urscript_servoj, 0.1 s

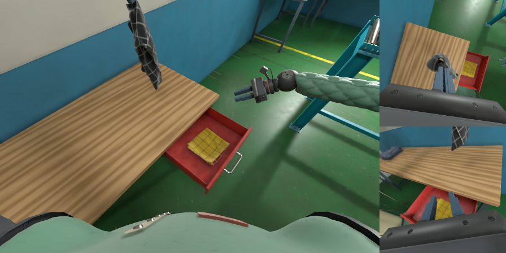R joints 73 67 -95 111 139 -37 -79, 688 -226 1047, 8 87 -50, 100 -9 0, 30. L joints 117 47 -107 97 102 -70 13, 865 219 1370, 30 -20 -93, -59 -81 -2, 2. Torso joints 835. Base. Head 0 54. Camera 137 -1 1584, 57 0 -82, 0 -100 0
servoj([1.2724, 1.1614, -1.6567, 1.9286, 2.4195, -0.6522, -1.3782]) # right
rq_move(185) # right
servoj([2.0396, 0.8129, -1.8694, 1.7012, 1.7872, -1.2155, 0.2245]) # left
rq_move(251) # left
set_torso([0.835])
set_base([0.000, 0.000, 0.0000])
set_head([-0.0009, 0.9491])

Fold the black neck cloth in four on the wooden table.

rq_move(184) # right
servoj([2.0768, 0.7908, -1.8507, 1.7290, 1.8400, -1.2573, 0.2025]) # left
rq_move(255) # left
set_base([0.000, 0.000, -0.0001])
set_head([-0.0009, 0.9475])
